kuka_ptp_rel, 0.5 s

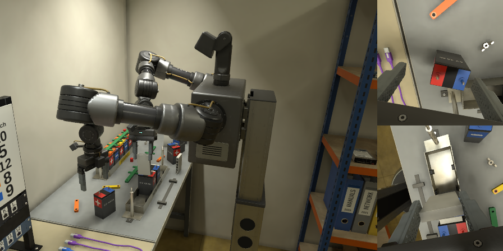R joints 109 -5 -102 116 -57 8 -57, 345 81 205, -7 22 -97, 100 1 -7, 56. L joints 107 33 -117 114 -68 5 -30, 480 240 152, 0 0 -100, -33 -94 0, 98. Torso joints 775. Base. Camera -57 1128 749, 19 -92 -33, -98 -21 5

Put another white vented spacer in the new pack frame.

R: PTP_REL {A1 -6.56, A2 -1.29, A3 -6.26, A4 -1.71, A5 2.78, A6 -7.23, A7 -3.96}
R: GRIP(52.7)
L: PTP_REL {A1 -0.04, A2 0.04, A3 -0.02, A4 0.02, A5 0.03, A6 -0.06, A7 -0.02}
